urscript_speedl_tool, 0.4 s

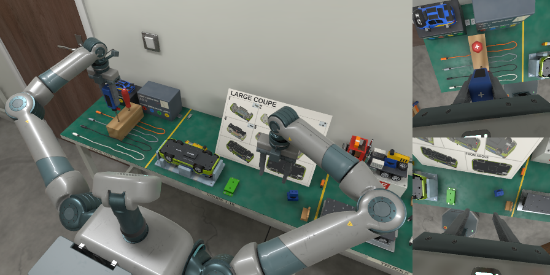R 200 903 679, 0 100 0, 90 0 -44, 70. L -450 887 1094, 0 100 0, 90 0 -44, 42. Base. Camera 1880, -3 72 69, 100 4 0

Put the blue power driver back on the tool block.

speedl(in_tool([0.000, 0.000, 0.000, 0.00, 0.00, 0.00]), a=5) # right
rq_move(115) # right
speedl(in_tool([0.001, -0.002, 0.075, 0.00, -0.01, 0.00]), a=5) # left
rq_move(192) # left
set_base([0.000, 0.000, 0.000])
